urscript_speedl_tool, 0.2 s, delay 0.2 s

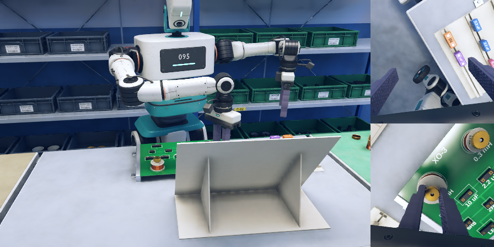R 127 534 973, 0 100 0, -64 0 77, 26. L 424 465 1245, 0 100 0, -24 1 -97, 128. Base. Camera 1423, 0 40 92, 100 0 0

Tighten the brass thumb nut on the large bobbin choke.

speedl(in_tool([0.000, 0.000, 0.000, 0.00, 0.00, -0.66]), a=5) # right
rq_move(184) # right
speedl(in_tool([0.000, 0.000, 0.000, 0.00, 0.00, 0.00]), a=5) # left
rq_move(0) # left
set_base([0.000, 0.000, 0.00])
